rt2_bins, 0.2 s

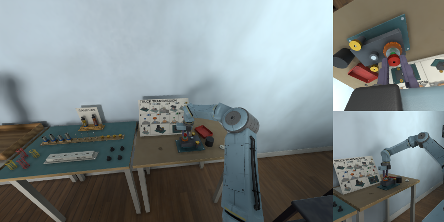R 658 -43 915, 1 0 -100, 13 99 1, 23. Camera 29 175 1487, 86 -10 -51, -11 -99 0

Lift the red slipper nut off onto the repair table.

0 128 128 128 127 129 143 255
